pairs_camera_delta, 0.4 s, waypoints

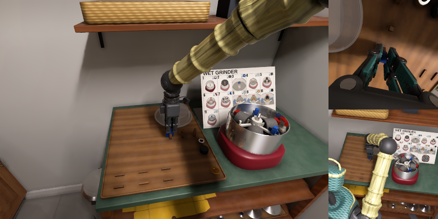R 31 83 746, 0 83 56, 15 56 -82, 14. Base. Head 8 34. Camera 566, 0 -83 -56

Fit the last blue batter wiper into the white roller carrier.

position x=+6 y=-68 z=-48 rotation rx=-0.3 ry=-1.7 rz=-1.0 grip=-14 | base forward=+0 left=+0 turn_left=+0.0 | head pan=-0.1 tilt=+0.0
